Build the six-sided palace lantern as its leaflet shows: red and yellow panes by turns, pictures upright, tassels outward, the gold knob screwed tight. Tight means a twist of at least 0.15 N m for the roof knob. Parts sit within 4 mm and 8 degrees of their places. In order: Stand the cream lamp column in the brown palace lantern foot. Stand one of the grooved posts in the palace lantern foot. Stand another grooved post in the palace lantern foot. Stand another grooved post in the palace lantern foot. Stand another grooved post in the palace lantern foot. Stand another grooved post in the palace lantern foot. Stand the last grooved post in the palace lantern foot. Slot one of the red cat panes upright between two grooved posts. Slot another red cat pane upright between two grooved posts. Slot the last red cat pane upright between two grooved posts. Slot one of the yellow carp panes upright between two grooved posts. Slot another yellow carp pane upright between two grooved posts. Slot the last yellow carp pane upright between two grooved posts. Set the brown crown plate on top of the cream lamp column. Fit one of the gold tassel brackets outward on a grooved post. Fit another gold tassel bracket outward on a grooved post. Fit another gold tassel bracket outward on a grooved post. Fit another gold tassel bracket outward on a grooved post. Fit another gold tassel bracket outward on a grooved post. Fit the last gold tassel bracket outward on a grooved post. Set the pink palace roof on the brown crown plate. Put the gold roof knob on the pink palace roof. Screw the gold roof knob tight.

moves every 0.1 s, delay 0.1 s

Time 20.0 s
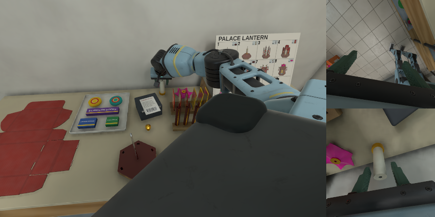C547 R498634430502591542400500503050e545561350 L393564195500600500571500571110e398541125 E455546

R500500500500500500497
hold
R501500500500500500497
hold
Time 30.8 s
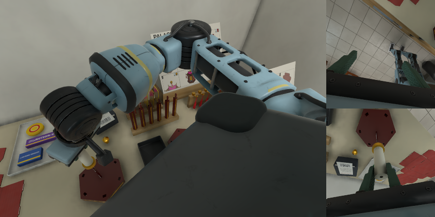C547 R440599300461591514466500406027e517541345 L393565195500600500571500571110e398541125 E455546

R500528500
R500528500
R500528500
R501528500
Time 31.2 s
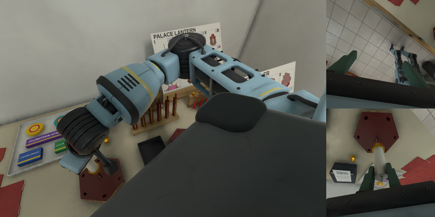C547 R440611300461591514466500406027e517548345 L393565195500600500571500571110e398541125 E455546

R500527500
R500526500
R501523500
R501516500
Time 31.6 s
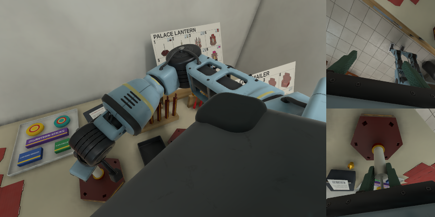C547 R440623300461591514466500406027e516556344 L393565195500600500571500571110e398541125 E455546

R500510500
R500505500
hold
hold
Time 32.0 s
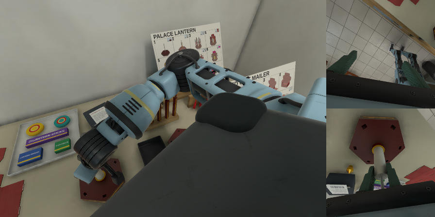C547 R440627300461591514466500406027e516559343 L393565195500600500571500571110e398541125 E455546

R500500500500500500523
hold
hold
hold
hold
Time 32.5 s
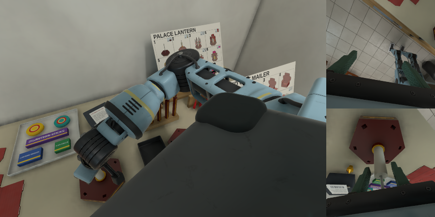C547 R440627300461591514466500406050e516559343 L393565195500600500571500571110e398541125 E455546

hold
R503493499
R506487498
R507482497
R508480497
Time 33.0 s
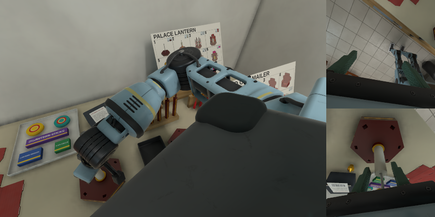C547 R442624299461591514466500406050e517557344 L393565195500600500571500571110e398541125 E455546

R505476498
R502473500
R500465501
R500460502500503499500e500473502
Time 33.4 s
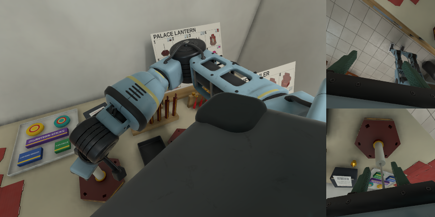C547 R444614299461591514466500406050e519551345 L393565195500600500571500571110e398541125 E455546

R502463506500510499500e498474500
R504471511499519498500
R507480518498530497500
R510488522497538497474
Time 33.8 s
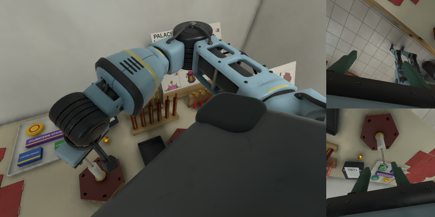C547 R445598301465592519452500412050e519541346 L393565195500600500571500571110e398541125 E455546

R511495523497542497500
R512500524496544497500
R512503523496545498500e499502500
R512504523496545499500e501502500
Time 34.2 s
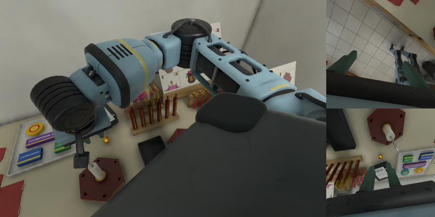C547 R450595311485594530410499457024e517540345 L393565195500600500571500571110e398541125 E455546

R511504522495544499500
R511504521495544500500
R511505520496544501500
R510504521496544502500
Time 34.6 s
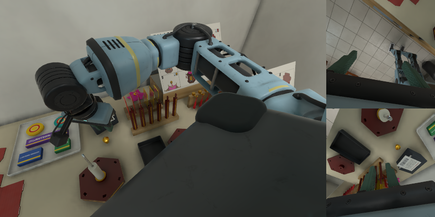C547 R455597321506597525403500524024e519543346 L393565195500600500571500571110e398541125 E455546

R509504520496544503500e515505506
R509504520497544504500e515504506
R508503520498544504500e517505505
R507504521498545504500e518505505
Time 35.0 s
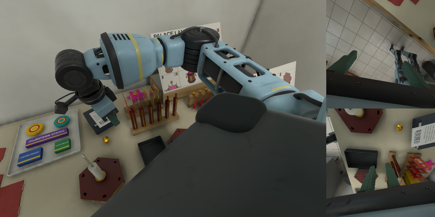C547 R459598330514598512439499580024e525545348 L393565195500600500571500571110e398541125 E455546

R507504521499545505500
R508506521499544505500
R506503521500544505500
R507504521501544505500
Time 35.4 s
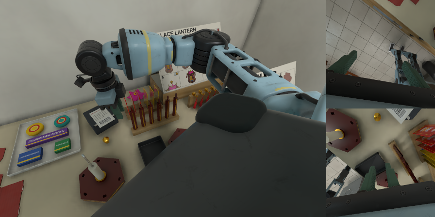C547 R463600339511599500504500600024e533548350 L393565195500600500571500571110e398541125 E455546

R506504522502544505500e519501503
R506504523503543504500e517499502
R506503521503540503500
R505503518503534502500
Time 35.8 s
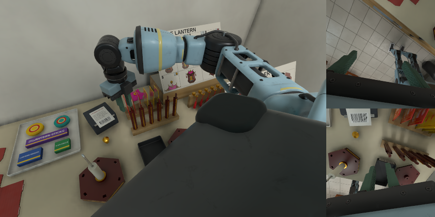C547 R465602349503600497565500576024e541549351 L393565195500600500571500571110e398541125 E455546

R504503512502524501500
R503501507502515501500
R501500504501507501500
hold
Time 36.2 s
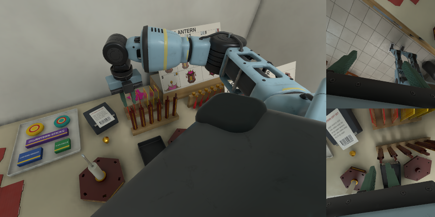C547 R467603355500600500589500545024e545550352 L393565195500600500571500571110e398541125 E455546

R500500500500500500500
hold
R500501500
R500505500
R500511500
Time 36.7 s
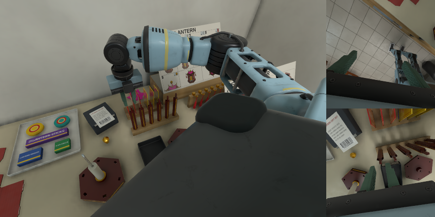C547 R467603355499600500590501543024e545550352 L393565195500600500571500571110e398541125 E455546

R500517500
R500520500
R500518500
R500513500
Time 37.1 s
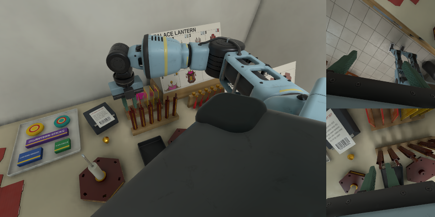C547 R467611355499600500590500543024e545553351 L393565195500600500571500571110e398541125 E455546

R500507500
hold
hold
R500500500500500500476
